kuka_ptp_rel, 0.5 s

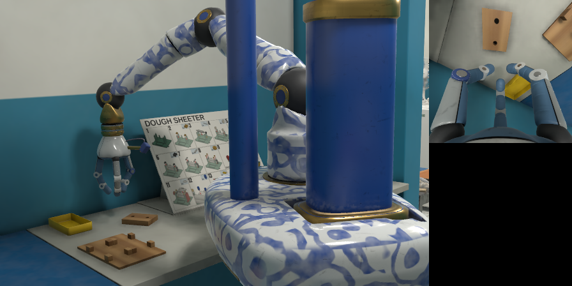R joints -21 57 41 84 -42 54 -54, 429 392 93, 0 0 -100, -61 79 0, 26, tips 0 -21 146, 19 10 147, -18 10 146. Torso joints 589. Base. Camera -885 347 407, 97 -17 -15, -18 -98 -3

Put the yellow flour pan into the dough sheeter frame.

PTP_REL {A1 -13.21, A2 12.96, A3 -2.52, A4 -24.73, A5 1.44, A6 7.87, A7 2.37}
GRIP(26.4)
